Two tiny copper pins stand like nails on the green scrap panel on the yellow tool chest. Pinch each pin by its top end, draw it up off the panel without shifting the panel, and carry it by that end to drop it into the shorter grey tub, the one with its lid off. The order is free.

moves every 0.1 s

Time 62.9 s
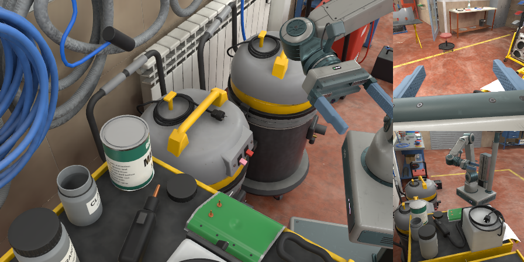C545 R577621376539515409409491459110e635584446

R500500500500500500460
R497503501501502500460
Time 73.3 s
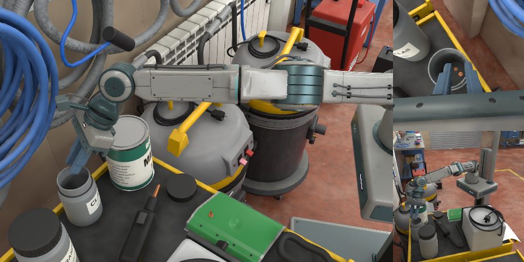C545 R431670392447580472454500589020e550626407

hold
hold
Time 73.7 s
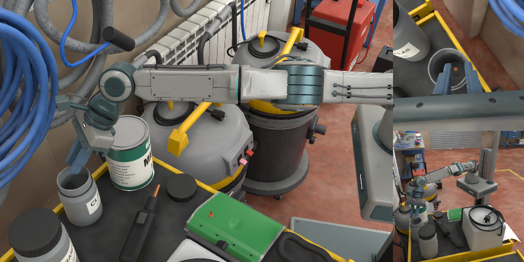C545 R431670393447580472454500589020e550626407

R516486502
R532483500500498500500e527458469
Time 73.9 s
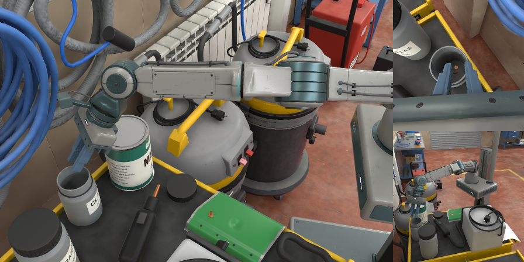C545 R434668393447580472454500589020e553621404

R544488499500497500500e535452466
R552493497500497500500e541450469
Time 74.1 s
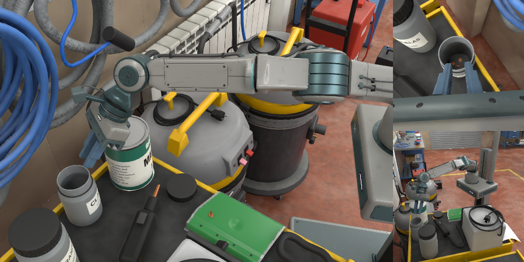C545 R442665393447580471452500588020e560611397

R557497496501496499500e542452476
R559503496501496499500e542457483
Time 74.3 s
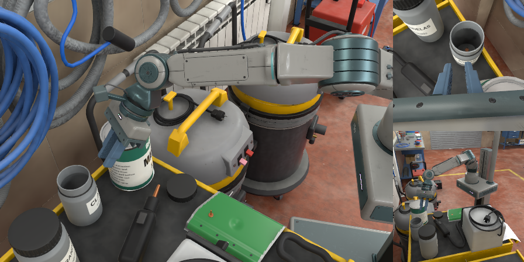C545 R453665392448580470450500587020e569601392

R558507496501496499500e540461489
R557513496500496499500e536467493
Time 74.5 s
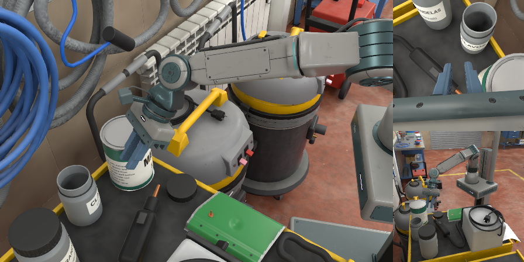C545 R465666391449580469448500585020e577593389

R556517496500495499500e533471497
R555522496501495499500e529476500
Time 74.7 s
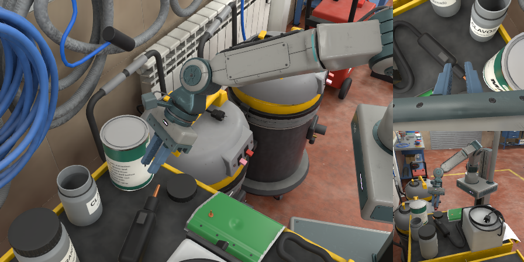C545 R477669390450580467445500584020e584587388

R553524495501495499500e526479502
R551526495500496499500e521483502
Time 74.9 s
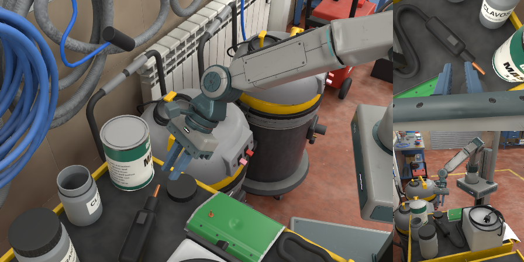C545 R487674389451580466442500582020e589583389

R550528496500496499500e518486502
R548528496500496499500e515489502
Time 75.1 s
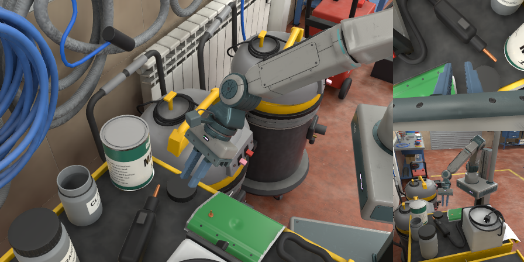C545 R498680388452580464440500580020e593580389

R545525496500496500500e513492500
R536520497501497500500
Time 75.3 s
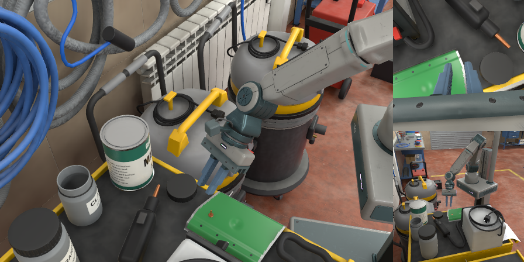C545 R507685387453580463438500579020e596578390

R525514498
R513508499500499499500
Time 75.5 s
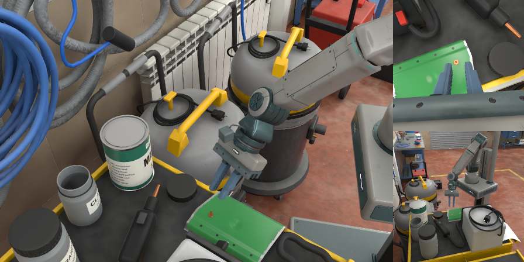C545 R513688386454581463437499578020e598577389

hold
hold
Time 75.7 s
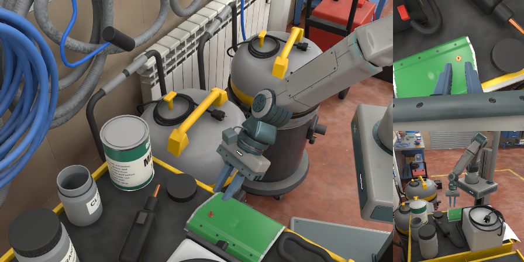C545 R514689386454581463437500577020e598577389

R500500500
hold
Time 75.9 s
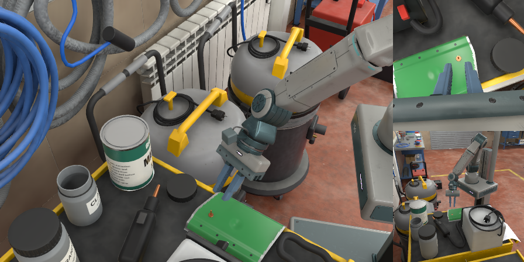C545 R514689386455581463437500577020e597577389

R498503499
R495509496
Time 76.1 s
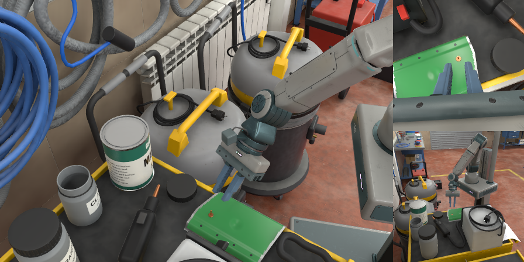C545 R513690386455581463437500577020e597578389

R491515492
R489518490
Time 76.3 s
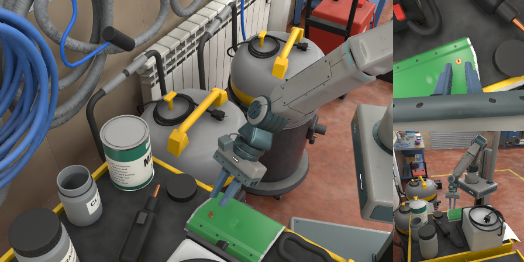C545 R511693384455581463437500577020e595580387

R489518491
R492514493
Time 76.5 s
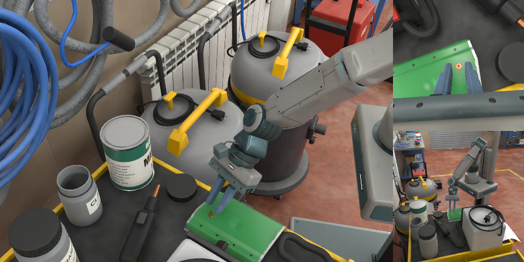C545 R509697382455581463437500577020e592583385

R495509495
hold
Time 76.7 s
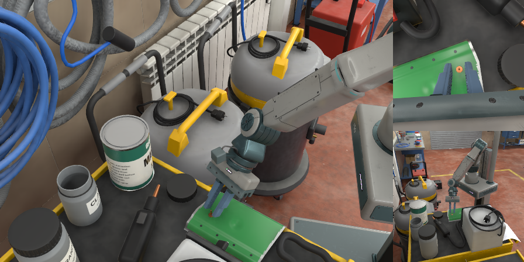C545 R508698381455581463437500577020e591585383

R499501500
hold
hold
